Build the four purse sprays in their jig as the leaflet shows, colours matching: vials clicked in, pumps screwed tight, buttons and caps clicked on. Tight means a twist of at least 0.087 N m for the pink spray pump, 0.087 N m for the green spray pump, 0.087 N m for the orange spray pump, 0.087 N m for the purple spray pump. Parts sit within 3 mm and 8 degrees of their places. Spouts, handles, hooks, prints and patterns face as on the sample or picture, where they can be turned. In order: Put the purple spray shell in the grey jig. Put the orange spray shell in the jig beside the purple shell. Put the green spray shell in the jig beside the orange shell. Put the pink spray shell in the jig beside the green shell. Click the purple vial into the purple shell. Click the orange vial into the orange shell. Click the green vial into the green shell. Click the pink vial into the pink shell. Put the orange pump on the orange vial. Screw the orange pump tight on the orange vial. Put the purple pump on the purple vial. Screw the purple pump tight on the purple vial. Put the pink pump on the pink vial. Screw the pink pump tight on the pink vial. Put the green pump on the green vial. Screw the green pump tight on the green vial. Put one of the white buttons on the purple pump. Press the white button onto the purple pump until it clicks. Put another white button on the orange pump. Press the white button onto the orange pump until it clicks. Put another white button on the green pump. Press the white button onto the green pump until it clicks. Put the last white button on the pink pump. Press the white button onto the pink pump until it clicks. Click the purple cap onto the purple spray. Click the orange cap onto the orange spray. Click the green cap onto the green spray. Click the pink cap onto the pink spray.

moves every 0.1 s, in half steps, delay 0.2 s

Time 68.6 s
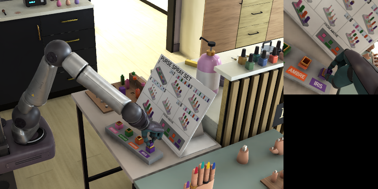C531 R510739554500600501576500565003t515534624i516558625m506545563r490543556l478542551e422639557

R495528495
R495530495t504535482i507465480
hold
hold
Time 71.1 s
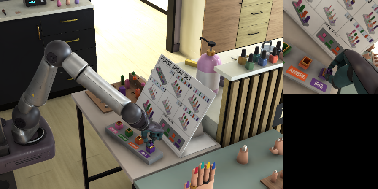C531 R510740554500600501576500565004t515533624i516560625m506545563r490543556l478542551e422639556

R496460503t500492500i499508500m500497504r500498505l500500503
R489444525t500495501i499505500m500499507r500499504l500499503
R480436553m500501507r500497504l501498506
R466442584498502498500m500500506r500498504
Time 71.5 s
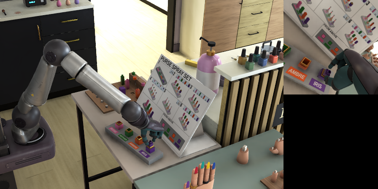C531 R510737554500600501576500565014t515526624i516567625m506544564r490542558l478541552e421638557

R458456606m500500505
R453468620497502496500m500500502r500500502l500500502
R450478626m500501502r500500502
R448482627498500498500
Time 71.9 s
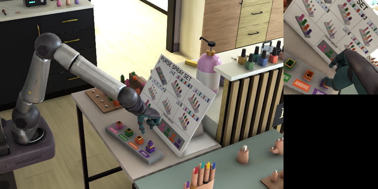C531 R505727566500600500576500565017t515524625i515569625m507543573r490540563l478539558e411633562

R448486629498500498500r500500502l501500501
R448486629496502499500r500501501
R450488628
R450486626497502496500
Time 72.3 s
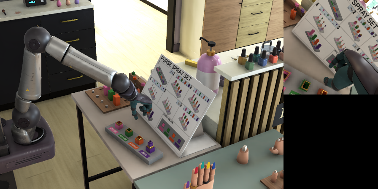C531 R497724587502600499577500564017t515524625i515569625m507544574r490540565l478539559e401629567

R450488626
R450486626497502496500
R450488628
R455486629498502498500
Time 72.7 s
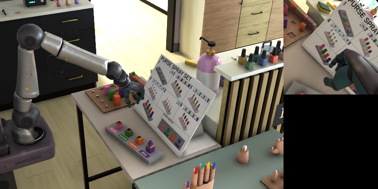C531 R489722608503600496577500563017t515524625i515569625m507544574r490540566l479539560e394628570

R461488630498502498500
R469488633
R480486633499502496500
R498488633499502496500e519518576
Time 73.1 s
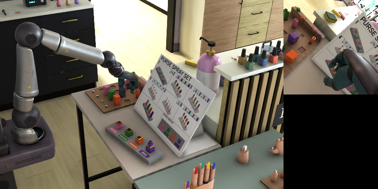C531 R482721629504600494578501563017t515524625i515569625m507544574r490540566l479539560e392628575

R520490629
R546498619498502498500
R566512605
R566542583500502498500
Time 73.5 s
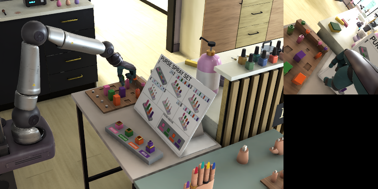C531 R481719652505600493578500562017t515524625i515569625m507544574r490540566l479539560e395631586

R555566558
R533572532
R517560515
R507538505
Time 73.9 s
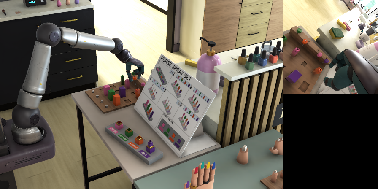C531 R491724667505600492579501561017t515524625i515569625m507544574r490540566l479539560e405638600

hold
R500506498
hold
hold
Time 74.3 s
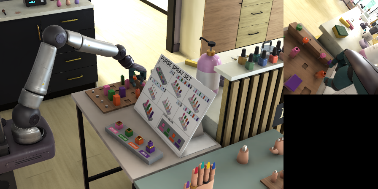C531 R494732669506600492579500561017t515524625i515569625m507544574r490540566l479539560e408642604

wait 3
R501498496
R501498494
hold
hold
